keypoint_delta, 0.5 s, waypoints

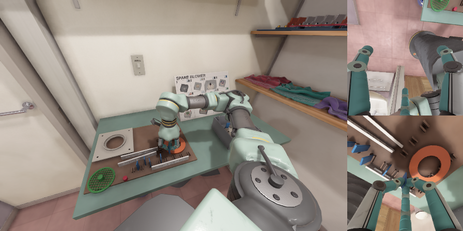R -18 450 358, -1 100 0, 90 0 44, 0, tips 0 -9 145, 6 5 144, -5 5 145. L -394 181 -46, 0 100 0, 58 0 81, 142, tips 0 82 147, 71 -41 147, -71 -41 147. Base. Head -42 36. Camera 527, 0 59 81, 100 0 0

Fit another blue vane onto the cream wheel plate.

R599445542482499506522499493t500521487i477486481m523485480 L501500500 B500500500
